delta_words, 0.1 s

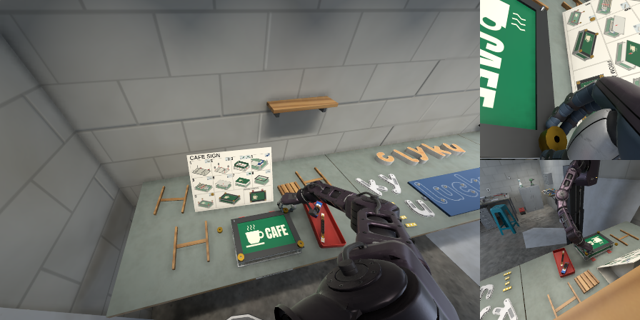R 215 711 432, 0 100 0, -94 0 33, 19, tips 10 22 104, 21 53 105, 5 55 105, -9 36 48, -18 35 43. Base. Head -28 42. Camera 1606, 0 67 74, 100 0 0

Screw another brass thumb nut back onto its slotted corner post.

R right 1 up 1 cw 23 close 15t502511498i499494498m500497499r500500500l500500500 B500500500
